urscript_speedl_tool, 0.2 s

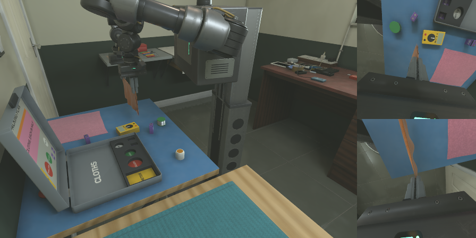R -298 352 1091, 0 100 -1, -90 -1 -45, 2. L -199 352 893, -1 100 0, -90 -1 -45, 3. Base. Camera 1329, 0 49 87, 100 0 0

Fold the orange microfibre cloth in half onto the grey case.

speedl(in_tool([0.164, 0.100, -0.056, -0.14, 0.10, 0.00]), a=5) # right
rq_move(255) # right
speedl(in_tool([0.166, 0.095, -0.057, -0.12, 0.00, 0.00]), a=5) # left
rq_move(245) # left
set_base([0.000, 0.000, 0.00])
